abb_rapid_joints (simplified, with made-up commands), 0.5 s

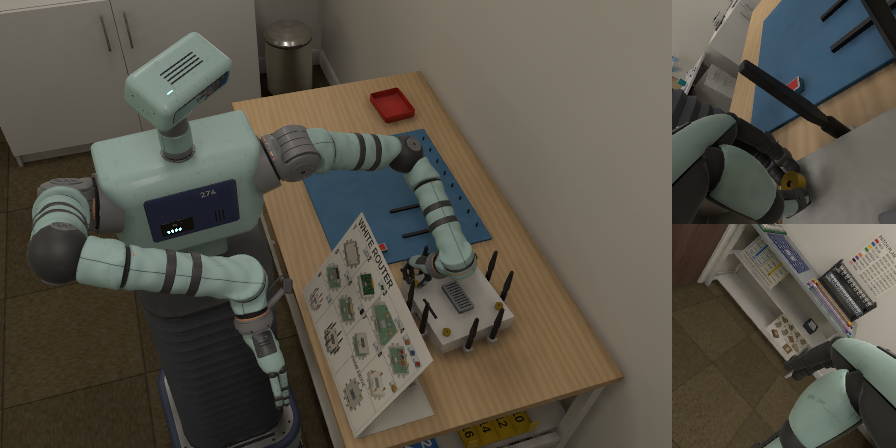R joints 124 33 -101 99 -120 77 -105, 476 42 349, 0 0 -100, 100 0 0, 81, tips 13 -10 103, 18 89 104, 3 90 105. L joints -10 72 -8 93 137 -130 -110, 196 504 63, 3 -8 -100, 92 40 -1, 13, tips 13 -26 104, 18 -52 105, 3 -52 105. Torso joints 322. Base. Camera 1042 -99 1405, -61 27 -74, 38 92 2
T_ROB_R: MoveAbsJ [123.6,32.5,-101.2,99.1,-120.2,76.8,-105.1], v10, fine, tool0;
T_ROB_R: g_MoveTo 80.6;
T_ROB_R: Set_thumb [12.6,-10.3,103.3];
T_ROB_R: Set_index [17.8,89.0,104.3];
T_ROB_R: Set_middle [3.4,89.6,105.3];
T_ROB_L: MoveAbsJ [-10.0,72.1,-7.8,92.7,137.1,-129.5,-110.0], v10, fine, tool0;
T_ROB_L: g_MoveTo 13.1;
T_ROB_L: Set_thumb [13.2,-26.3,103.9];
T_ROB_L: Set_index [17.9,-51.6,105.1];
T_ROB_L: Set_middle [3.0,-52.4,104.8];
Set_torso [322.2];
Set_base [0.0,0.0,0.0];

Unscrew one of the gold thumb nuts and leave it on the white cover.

T_ROB_L: MoveAbsJ [-10.9,72.2,-6.8,91.6,138.2,-127.1,-108.3], v10, fine, tool0;
T_ROB_L: g_MoveTo 14.5;
T_ROB_L: Set_thumb [13.1,-24.6,104.1];
T_ROB_L: Set_index [17.2,-52.5,105.3];
T_ROB_L: Set_middle [3.2,-53.1,105.1];
